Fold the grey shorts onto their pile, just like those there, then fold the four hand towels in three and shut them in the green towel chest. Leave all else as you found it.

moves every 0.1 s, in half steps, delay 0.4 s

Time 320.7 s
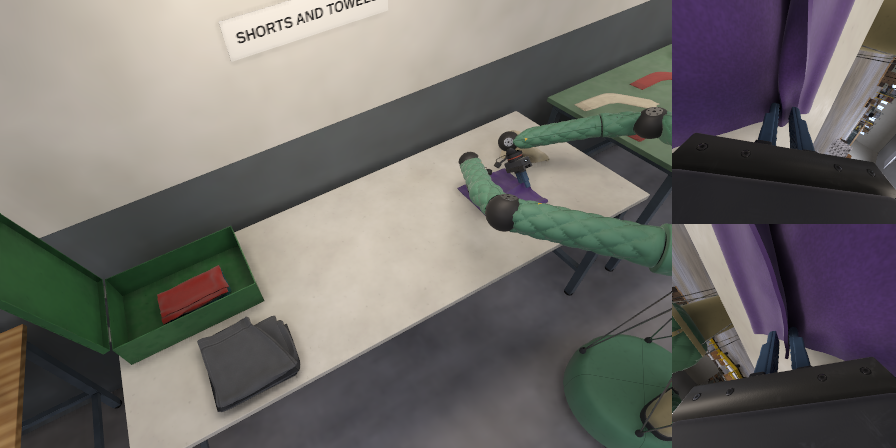C547 R670819577533571437467571562024e769742575 L622819548533571438533429437024e604732464

R484474535510500507500 L483474537510500507500
R475464551516500509504 L475466551516500509504
R475456551520500510500 L473456554520500510500
R478454541523500512504 L478452548523500512504
R481448536528500516500 L481446543528500516500
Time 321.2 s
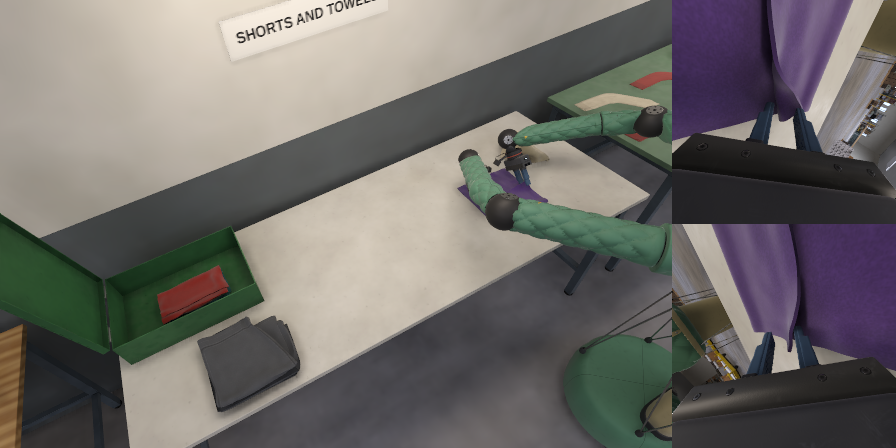C547 R668816582531574440465567565028e768740575 L620816553532574440535433435029e604730465

R485442531533500516505 L482444539531500518504
R485440531533500516500 L482442539534500517500e498468496
R483442530531500518503 L483440540533500516503
R482446529531500518500 L485444541531500518500
R482448531533500516500 L488450541531500518500
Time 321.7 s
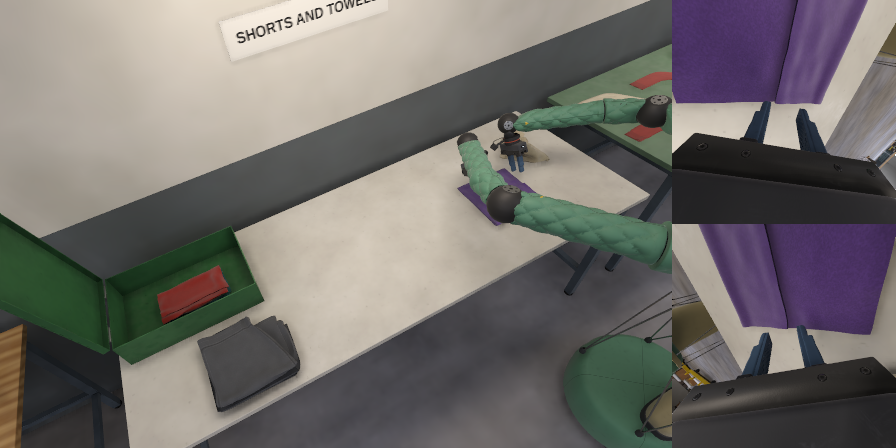C547 R662805592523587457459549577041e768730576 L613805565523587457541451423041e604724466

R478456526531500518500 L493456540533500516500
R476464522530500517500 L502464538531500515500
R483476517522500511500 L504474528523500512500
R489482512514500508500 L504484518514500508500
R496492505506500505500e477504491
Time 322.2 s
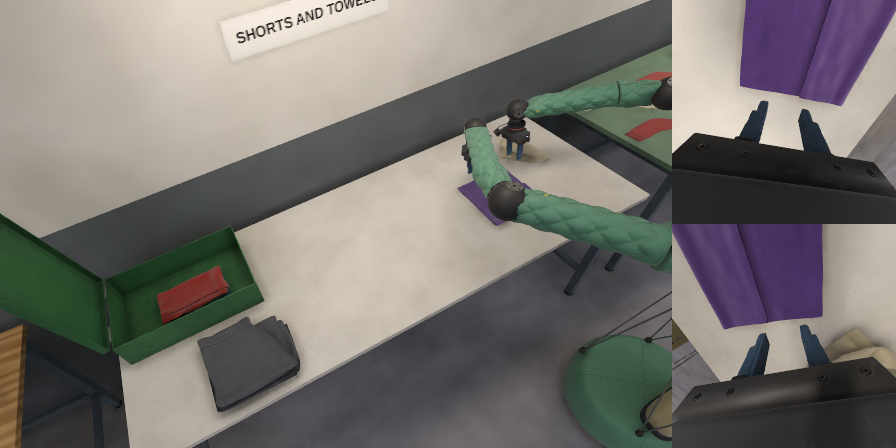C547 R656791601508599485454517587044e774714579 L609791576508599485546483413044e601714459

Re475510490 L506494502
hold
hold
R506510499 L503508500
R508528503 L499526502
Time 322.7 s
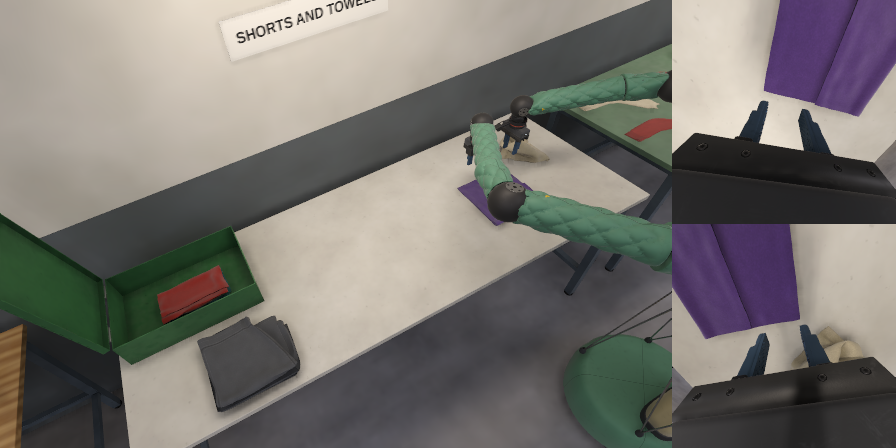C547 R652787605499600500453500588044e776706579 L609787581501600500547499412044e600711456

R510558510501502498500 L491556506500502503500e512532531
R511580515501504498500 L484580508e514542535
R512592514 L483592507500504500500
R512584514 L484584505
R511564508502502501500 L490564503
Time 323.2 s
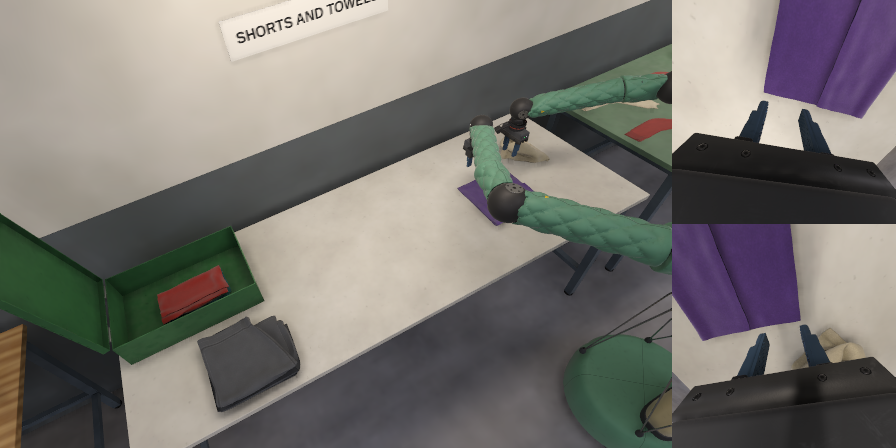C547 R653793606499600500453500589044e776710579 L608793582500600500547500412044e601714457

R509540504 L496538502
R506528502 L500526500
R503526500 L502528497
R501530498 L501532498
R503532500 L500530500
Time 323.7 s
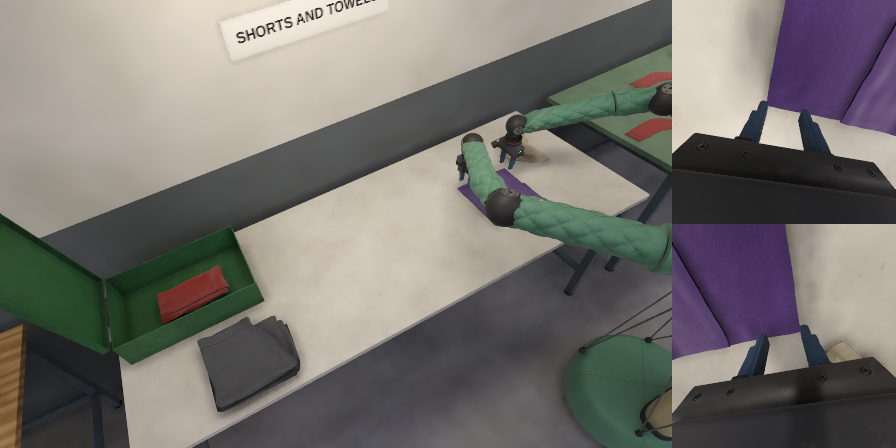C547 R655814609500600500455500589044e775721580 L604814584500600500545499411044e602723461

R503524500 L503522500
R504512498 L504512498
R502506497 L504506498
R502506497500500500492 L502506497502500501490
R502504497 L502504497500500500490
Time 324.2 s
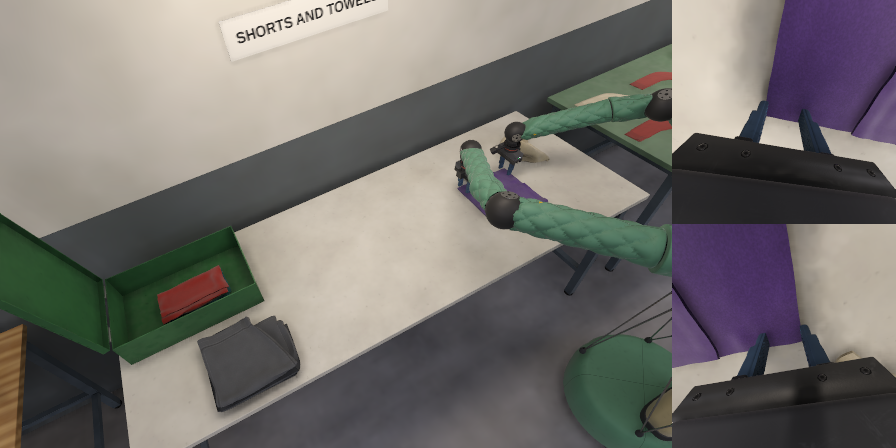C547 R655822609500600500455500589044e774727579 L603822584500600500545499411044e603728462

R505502496500500500490 L504504495500500500490
R505502496500500500490 L504504495500500500493
R505502494500500500490 L505504494500500500490
R506502492500500500493 L506504492
R506502492500500500490e487512491 L507504490499502502490
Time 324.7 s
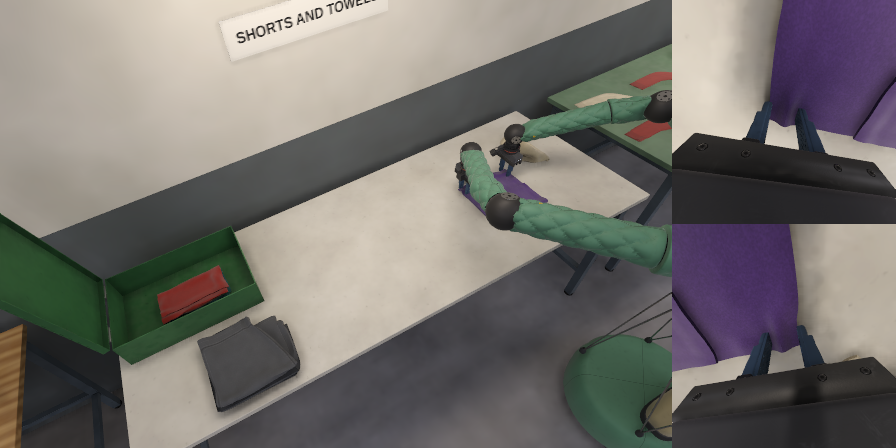C547 R655823609500600500455500589034e773727579 L604823584500600500545500411032e603728462

R506502492 L505504489499500502490
R506502492500500500493 L505504489500500500495
R507502490 L505504489
R507502493 L506504492
R509502491 L507504490
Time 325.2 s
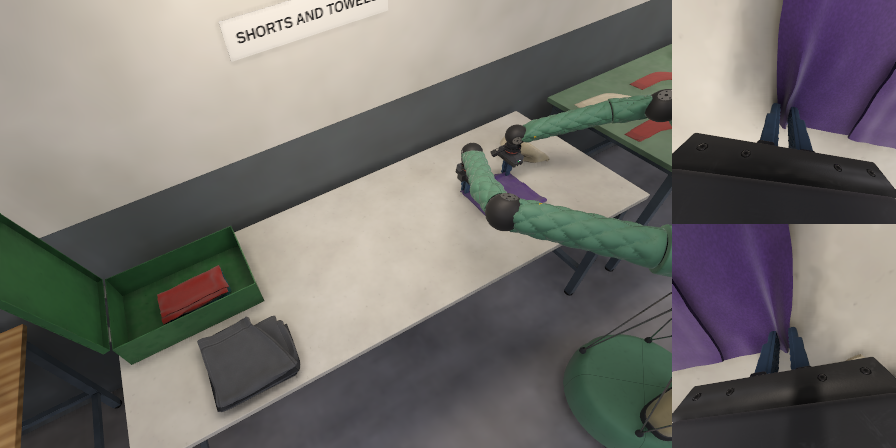C547 R656823607500600500455500589014e774727579 L605823583500600500544500410013e602728461

R509502491 L507504490
R507502493 L506504492
R506502495 L505504494
hold
L504504495
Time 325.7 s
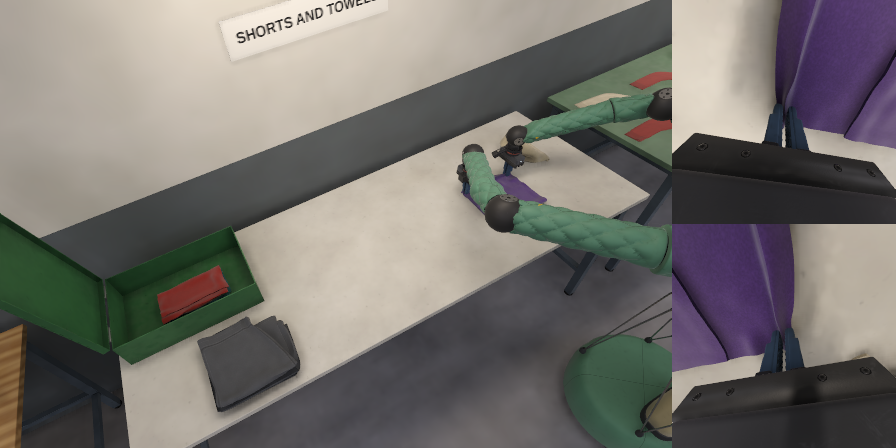C547 R657823606500600500455500589006e775726580 L605823581500600501545501410006e601727460

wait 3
R505496496 L505498494
R509488491 L505490489
R512476484 L510476483
R514464478 L513460475
R516458475502500501500 L517454470502500501495
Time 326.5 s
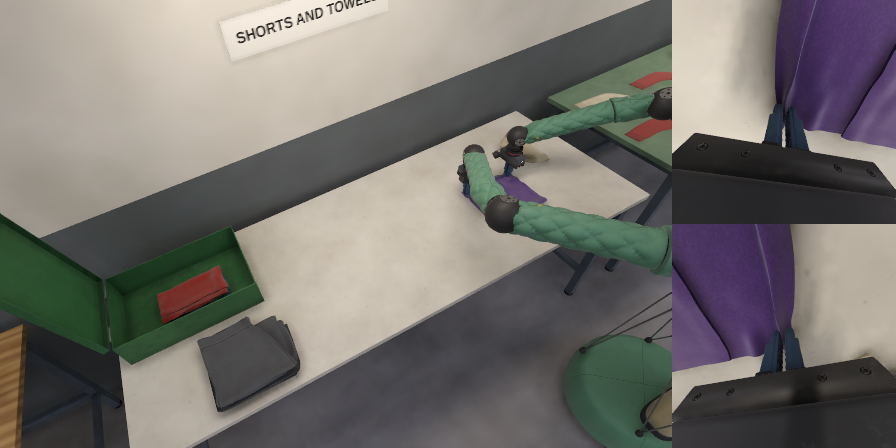C547 R657823605500600500455500589006e776725580 L606823580500600501545501410006e601727458

R518462471 L519460467
R520466470502500501500 L517462466502500501500
R517468470502500501500 L519464467502500501500e495486484
R517468470502500501500 L517466466502500501500
R518466469503500502500 L519464467503500502500
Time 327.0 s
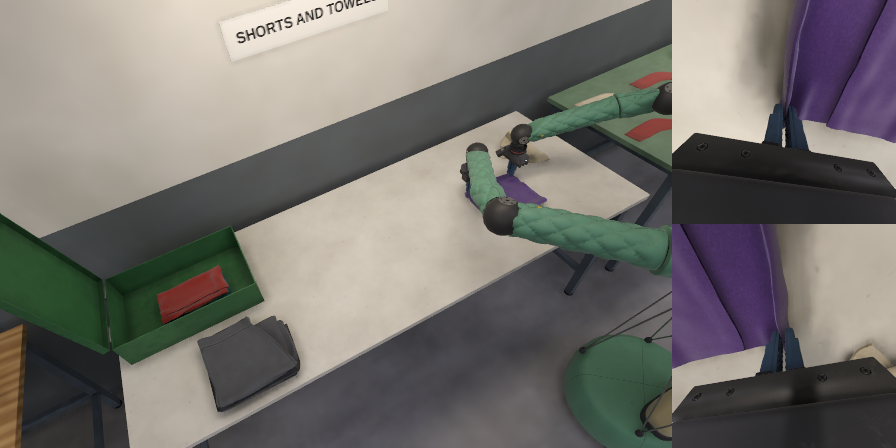C547 R660816600499600501455499589006e781718582 L608816574500600501544501410005e597723451

R518472469508500503500 L517468466508500503500
R518476469511500505500 L519470467511500505500
R519482467519500509500 L519482464519500509500
R518492469525500513500e502468497 L519494464523500512500
R517504470529500514500e496472495 L517506466529500514500
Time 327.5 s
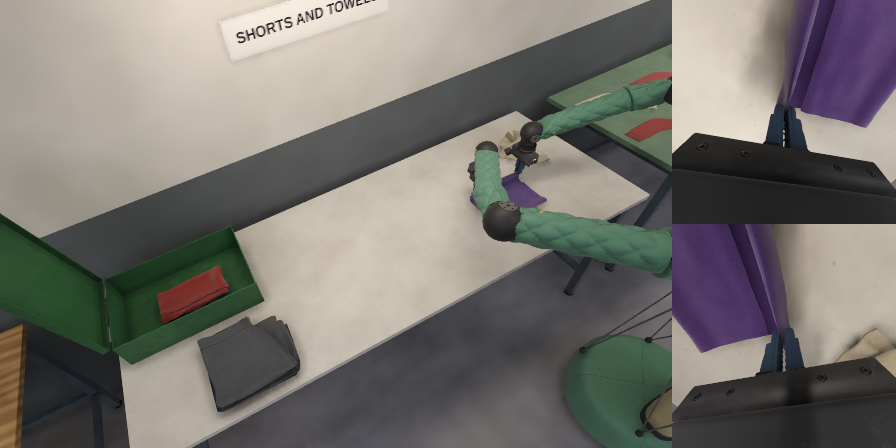C547 R664809592498600503455496589006e786712584 L612808566498600503544504411004e595718443

R516514472531500515500e492482494 L517516470533500516500
R514522473531500515500 L516524472533500516500
R514522478530500517495 L514528473531500515500
R515522479530500517500 L514526473534500515500
R516524477531500515500e488514499 L517526473534500515500e497532460
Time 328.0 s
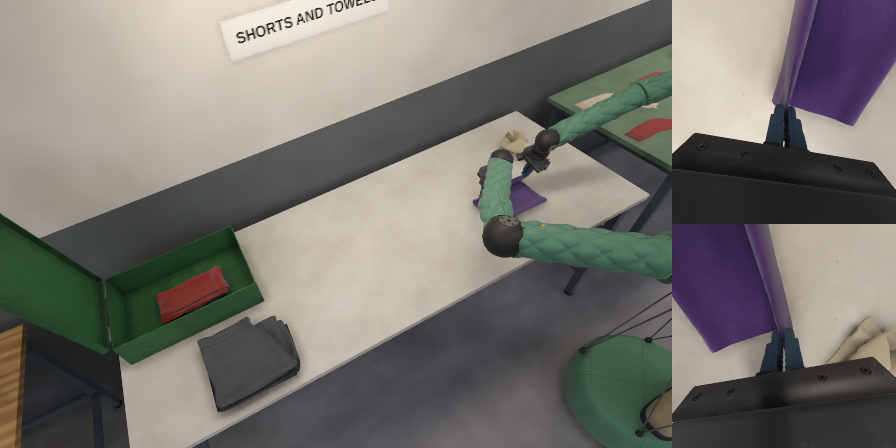C547 R668807583488596525457472586006e790700584 L617805556488596525543527414004e590719424

R516522475529500514500e472522494 L516524472531500515500
R516522472529502514500e468528494 L517524470528500516500
R515518469523500512500e474528496 L519520467523500512500
R519518467517500510500e478530496 L519518464519500509500
R517508473511500505500 L514508473511500505500
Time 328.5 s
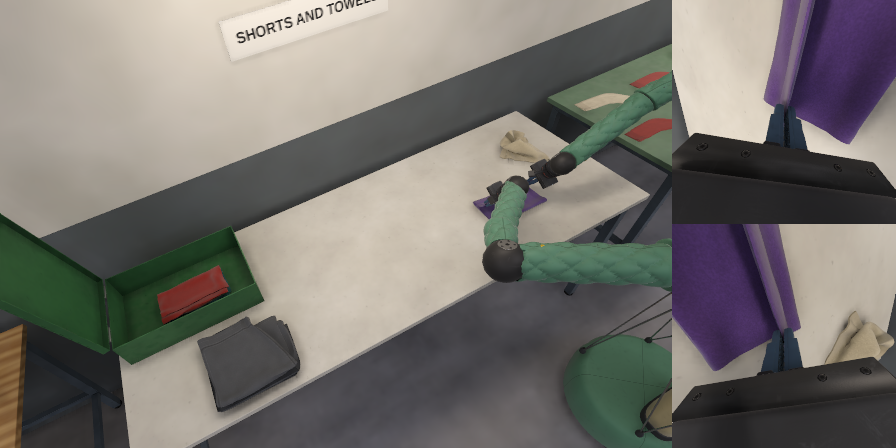C547 R671813578475584548462446575004e788699583 L620813550476584549538554425004e589725412

R513504482504500501510 L511502481503500502510
R505498494500500500505 L506496492500500500505
R503496500500500500512 L503496500500500500512
R500494503 L500494503
R500494503500500500509 L500492503500500500516
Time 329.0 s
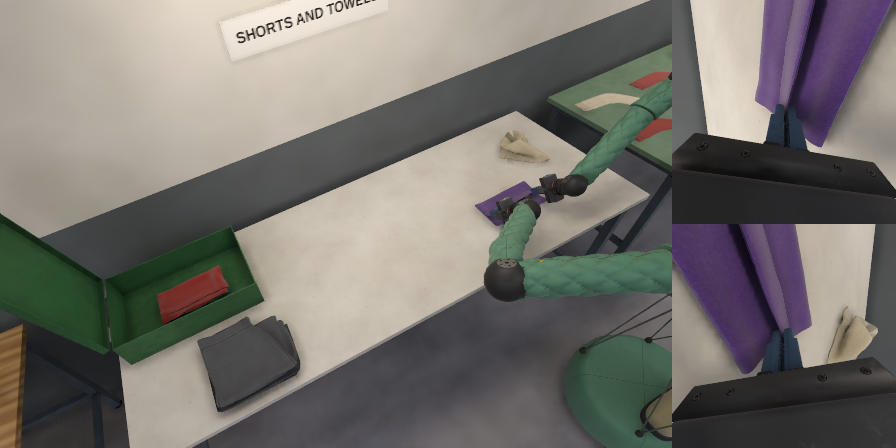C547 R675818570468571563469429563004e784704582 L625818542469571563532571437004e589732403

R500492503 L500492503
R502492501 L502492501
R506490492498500499500 L506490492497500500500
R512484479494500498505 L512484479494500498505
R522474459491500496500 L522472459491500496500
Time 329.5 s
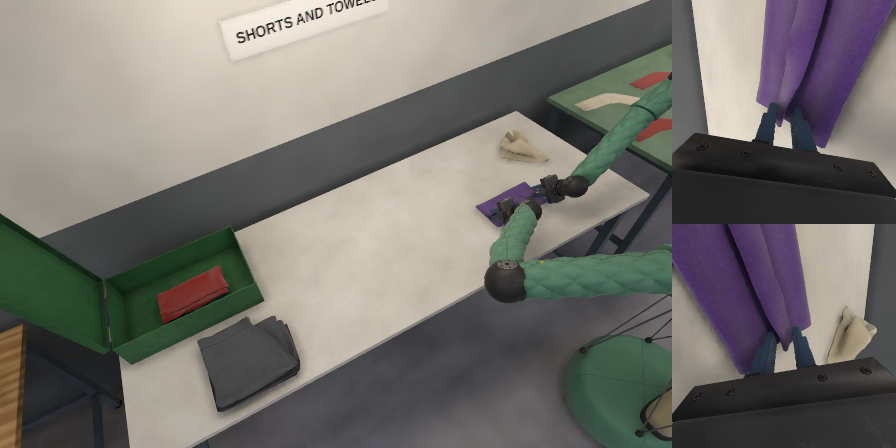C547 R675818570468571563468429563024e784703582 L625818541469571563532570437024e589732402

R530464445486500492507e508474499 L529464447486500492507
R527458453482496487500 L524458453481494489500
R518456469480492483508 L517456470479490485508
R509458484477486481500 L508458489477486481500
R504458495475484480508e511486498 L503456500475484480508e498468533
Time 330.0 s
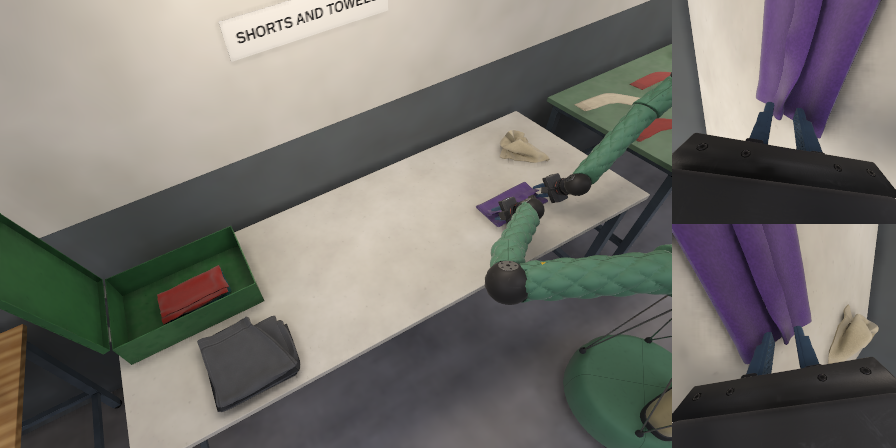C547 R678814564469575559466434567036e786699582 L628814535471575559534566433036e588729397

R503452500474482478500e515468496 L502452504474482478500e500466537
R504452498475482480508 L503452502475482480508e500470537
R504450495475482480500 L503452500475482480500
R502450497476482478500 L503448500475480480500
R499456504480478483500 L500456507480478483500
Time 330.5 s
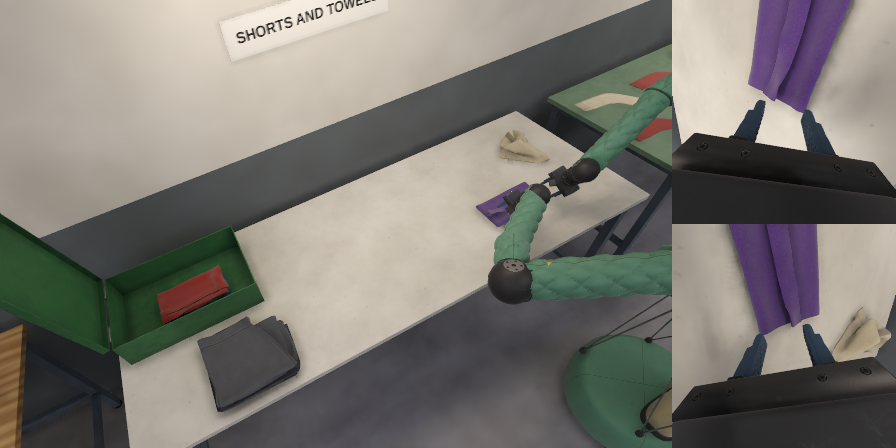C547 R681803558479589540449455574052e793688582 L630803530479589540551545426052e588721400

R493462513485472487500 L497462515485472487500
R490468517488468489500 L493466520488468489500
R487468518490468490503 L492468521489468492503
R489470519490468490500 L490470520489468492500
R489468519489466492500e489520502 L492468521489466492500e503486547
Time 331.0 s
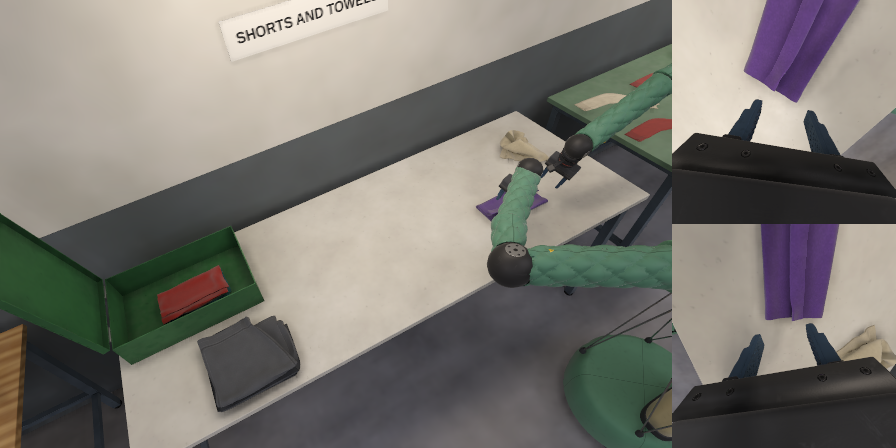C547 R681792558490598519432479570060e796684581 L630792531490598519569521430060e589716406

R490470520490466493500 L490468520490466493500e505486541
R490468520490468493500 L493468520490468493500e505492541
R493476513493474493500 L495476514493476493500e506496536
R497486508496484495500 L497486510495484496500
R499492502 L499490504498492499500
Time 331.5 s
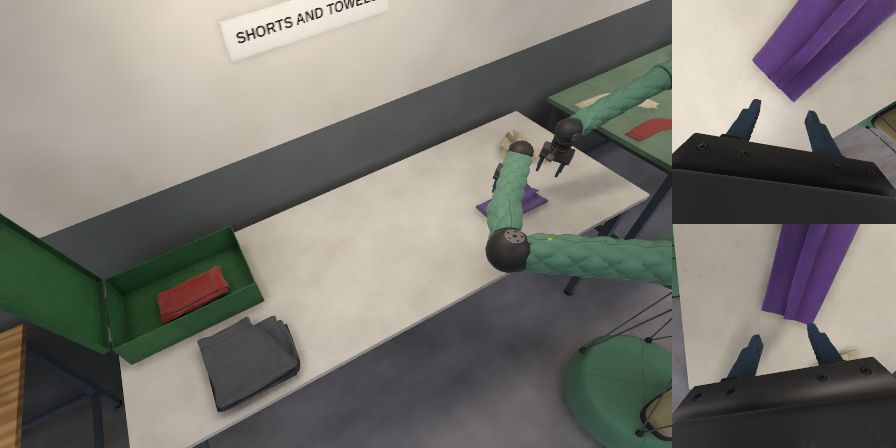C547 R677783564496600505411494544063e797686582 L627783537496600505589506456063e590711416

hold
hold
hold
hold
hold
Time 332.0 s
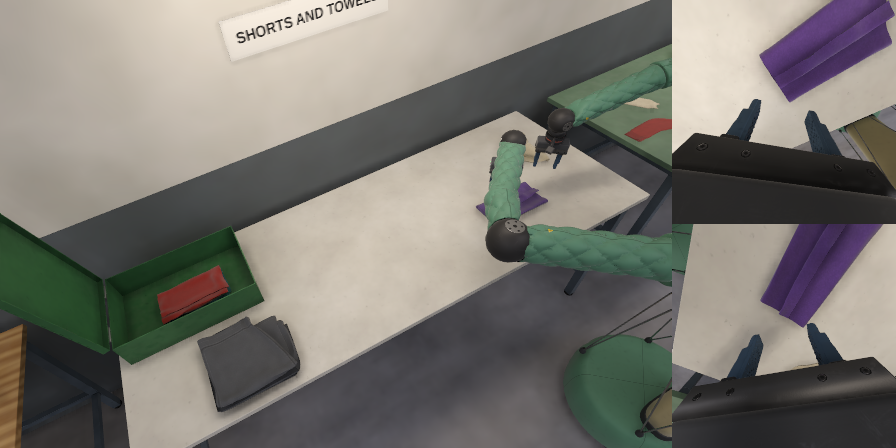C547 R675779567500600500404500529063e796688582 L625779541500600500596500471063e590710420

R504498501 L504498501
hold
hold
R503496500
hold
hold
